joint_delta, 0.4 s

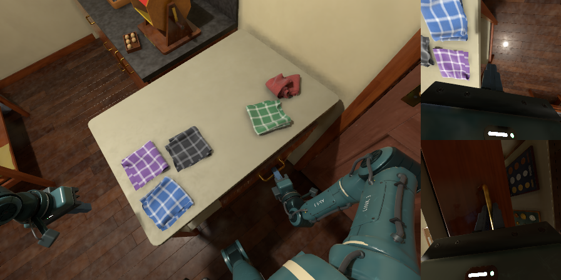R joints 35 67 -121 97 -46 -74 52, 294 -460 712, 82 -33 -47, -51 -3 -86, 10. L joints 74 36 -76 93 83 -87 50, 491 124 956, 0 -17 -99, 10 98 -17, 0. Torso joints 431. Base. Camera 209 -175 1505, 41 -17 -90, -56 -83 -9

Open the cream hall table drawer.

R452512488515468455529490 L500501500501500500501500 B500500500
